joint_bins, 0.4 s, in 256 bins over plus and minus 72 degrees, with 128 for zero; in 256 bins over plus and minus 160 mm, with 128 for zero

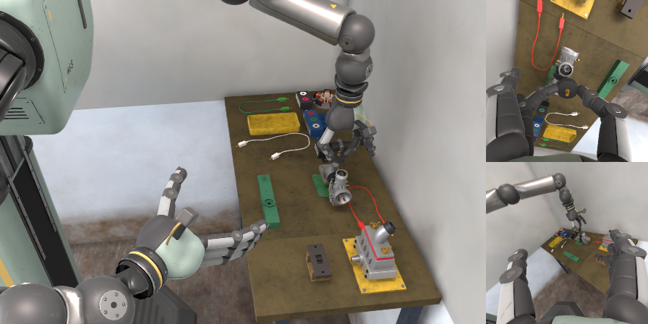R joints -39 40 48 131 -57 34 158, 385 -282 1081, 54 83 -14, 76 -55 -35, 126, tips 0 -75 145, 23 74 147, 0 74 147, -23 74 147. L joints 87 3 -108 41 -75 12 151, 667 94 875, -1 -2 -100, -93 -36 1, 28, tips 0 24 144, 23 -78 145, 0 -21 146, -23 -80 144. Torso joints 762. Camera 419 -775 1575, 1 77 -64, 100 -2 -1

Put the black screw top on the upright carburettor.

128 128 128 128 128 128 128 255 128 128 128 128 128 128 128 128 128 128 128 128 127 126 129 123 127 127 134 26 128 128 128 128 128 128 128 128 128 128 130 129 128
